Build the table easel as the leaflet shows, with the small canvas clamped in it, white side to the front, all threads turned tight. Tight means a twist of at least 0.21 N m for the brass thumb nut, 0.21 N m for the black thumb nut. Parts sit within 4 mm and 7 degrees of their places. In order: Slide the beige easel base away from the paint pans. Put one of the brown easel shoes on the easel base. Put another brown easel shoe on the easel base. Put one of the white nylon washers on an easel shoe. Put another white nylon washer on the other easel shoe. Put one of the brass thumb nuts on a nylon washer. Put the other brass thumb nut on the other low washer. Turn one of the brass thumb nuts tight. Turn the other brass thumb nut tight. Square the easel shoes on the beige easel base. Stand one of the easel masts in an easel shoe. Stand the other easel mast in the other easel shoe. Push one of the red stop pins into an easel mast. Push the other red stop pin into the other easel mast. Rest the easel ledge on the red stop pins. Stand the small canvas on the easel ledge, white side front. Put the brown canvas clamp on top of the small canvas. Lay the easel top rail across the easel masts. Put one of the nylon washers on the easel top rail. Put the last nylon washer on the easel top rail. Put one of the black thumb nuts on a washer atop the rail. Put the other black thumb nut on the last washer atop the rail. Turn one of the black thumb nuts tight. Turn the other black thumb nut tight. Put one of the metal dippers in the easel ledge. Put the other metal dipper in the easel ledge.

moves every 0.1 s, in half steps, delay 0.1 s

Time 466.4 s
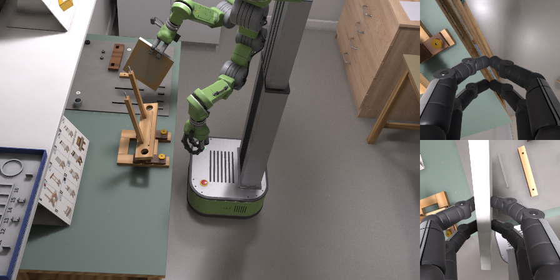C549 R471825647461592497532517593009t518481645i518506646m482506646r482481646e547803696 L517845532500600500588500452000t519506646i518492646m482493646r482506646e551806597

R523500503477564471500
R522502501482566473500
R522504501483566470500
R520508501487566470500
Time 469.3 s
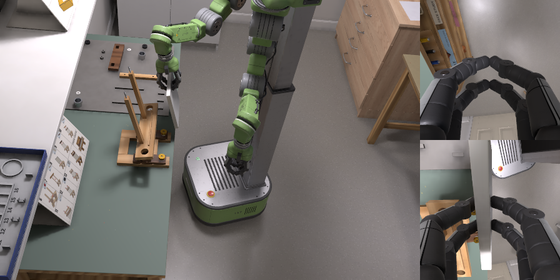C549 R490836609519598501598481503010t518481646i518506646m482506646r482481646e525794668 L557845510500600500598500482000t519506646i518493646m482493646r482506646e570806583

hold
hold
hold
L504500499
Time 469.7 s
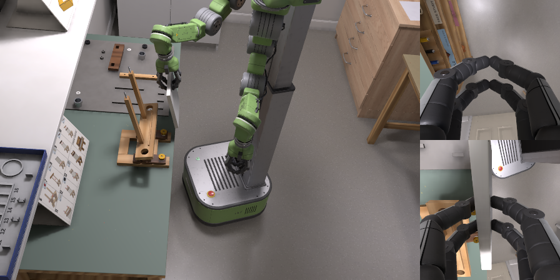C549 R490836610519598500598481503010t518481646i518506646m482506646r482481646e525794668 L557845511500600500598500482000t519506646i518493646m482493646r482506646e570806583

hold
hold
hold
hold
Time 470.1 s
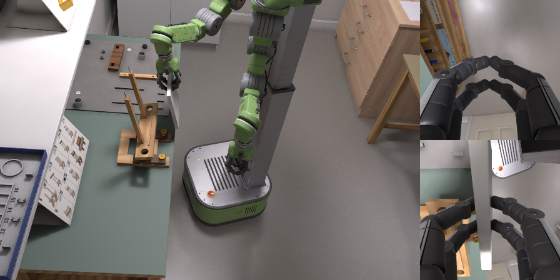C549 R490836609519598500598481503010t518481646i518506646m482506646r482481646e525794668 L557845510500600500598500482000t519506646i518493646m482493646r482506646e570806583

R501470494
R499440480
R495416456
R489408433 Lm500504499
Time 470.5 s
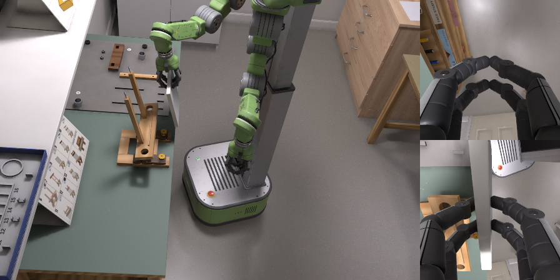C549 R490831608519598500598481503010t518481646i518506646m482506646r482481646e524789666 L557845511500600500598500482000t519506646i518493646m482493646r482506646e570806583

R480406414
R473414405 Lr500496498
R460430401e450426411 Lm500504498
R446446403e443436408
